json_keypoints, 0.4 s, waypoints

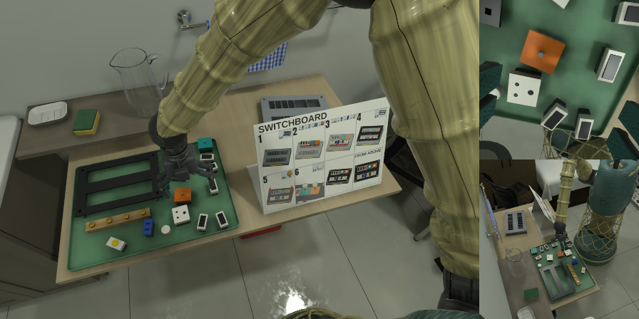R 696 -167 118, -10 4 -99, -68 -74 4, 112. Base. Camera 367 64 800, 31 -47 -82, -83 -55 0
{"arm": {"points": [707.4, -172.2, 237.8, 740.2, -118.6, 116.1, 651.0, -215.6, 120.8]}, "base": [0.0, 0.0, 0.000]}

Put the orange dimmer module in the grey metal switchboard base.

{"arm": {"points": [735.8, -161.5, 221.0, 785.6, -118.8, 100.8, 684.8, -203.9, 101.2]}}
